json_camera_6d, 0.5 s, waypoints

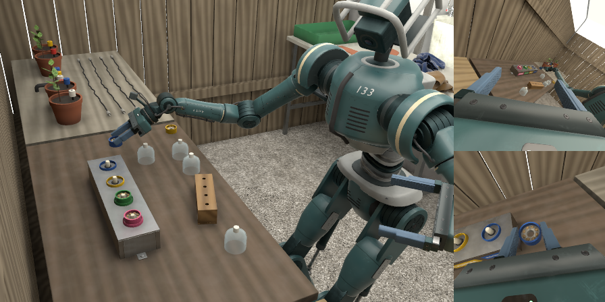R -376 -45 1498, -82 57 -1, -34 -48 81, 44. L 297 97 793, -90 -19 40, 41 -69 60, 110. Base. Camera 825, 4 -87 -50
{"right": {"position": [-0.376, -0.045, 1.498], "rotation": [-0.460, -0.671, -0.582, -0.335, -0.475, 0.813], "gripper": 0.044}, "left": {"position": [0.297, 0.097, 0.793], "rotation": [-0.163, -0.701, -0.695, 0.407, -0.689, 0.599], "gripper": 0.110}, "base": [0.000, 0.000, 0.000]}

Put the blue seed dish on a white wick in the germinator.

{"right": {"position": [-0.373, -0.011, 1.399], "rotation": [-0.415, -0.627, -0.659, -0.509, -0.440, 0.739], "gripper": 0.041}, "left": {"position": [0.297, 0.097, 0.793], "rotation": [-0.163, -0.701, -0.695, 0.407, -0.689, 0.600], "gripper": 0.110}, "base": [0.000, 0.000, 0.000]}
